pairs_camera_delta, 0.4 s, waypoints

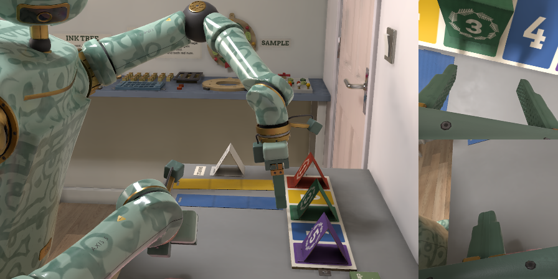R -69 165 977, 6 31 95, 100 3 -8, 0. L 148 113 1181, 14 95 26, -9 28 -96, 79. Base. Camera 1200, 0 -96 -29

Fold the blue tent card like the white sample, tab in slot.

R: position x=+0 y=+0 z=+0 grip=+1 | L: position x=-7 y=+6 z=+95 rotation rx=+1.1 ry=-2.2 rz=+7.3 | base forward=+0 left=+0 turn_left=+0.0
